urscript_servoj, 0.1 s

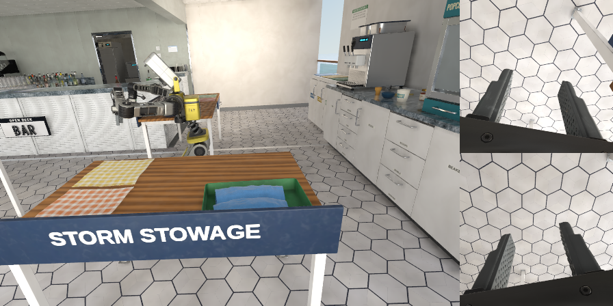R joints 102 45 -82 112 96 -96 57, 424 -159 982, 17 3 -98, -18 98 0, 50. L joints 98 40 -77 108 92 -101 65, 436 143 982, 17 -1 -99, 5 100 0, 51. Torso joints 320. Base. Camera -192 1860 1377, -7 -92 -38, -99 10 -6
servoj([1.7853, 0.7936, -1.4393, 1.9529, 1.6712, -1.6777, 0.9955]) # right
rq_move(138) # right
servoj([1.7076, 0.7005, -1.3523, 1.8858, 1.6097, -1.7562, 1.1392]) # left
rq_move(136) # left
set_torso([0.320])
set_base([0.000, 0.000, 0.0000])

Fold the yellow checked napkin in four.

servoj([1.7851, 0.7905, -1.4392, 1.9525, 1.6710, -1.6776, 0.9979]) # right
set_base([0.016, 0.001, 0.0765])
